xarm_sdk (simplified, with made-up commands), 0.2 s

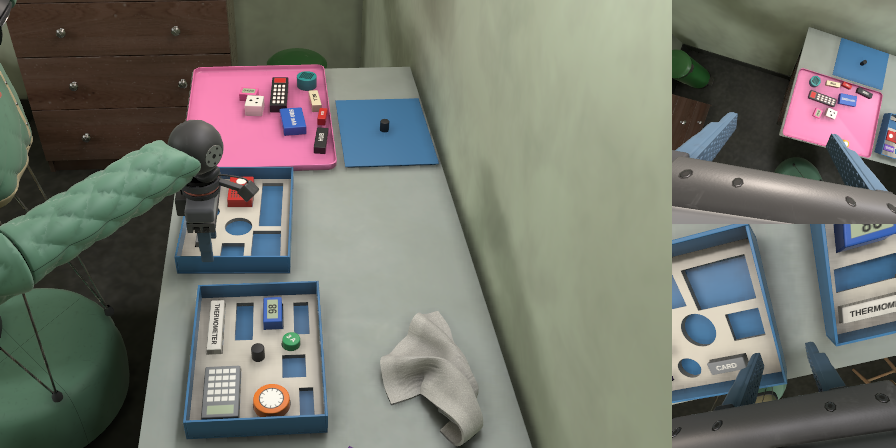R 584 -444 83, 0 -1 -100, -9 -100 1, 52. L 584 384 479, 43 0 -90, 0 -100 0, 110. Base. Camera 659 -1447 966, 12 75 -65, 99 -14 2
right.set_servo_cartesian([584.0, -443.8, 83.2, 179.7, -0.3, -5.3])
right.set_gripper_position(404)
left.set_servo_cartesian([583.8, 384.0, 478.7, -179.8, -25.6, -0.1])
left.set_gripper_position(850)
base.move(0.0, 0.0, 0.0)

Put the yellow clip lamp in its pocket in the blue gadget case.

right.set_servo_cartesian([581.5, -382.5, 83.6, 180.1, -0.2, -5.3])
left.set_servo_cartesian([583.8, 384.0, 478.6, -179.8, -25.6, -0.1])
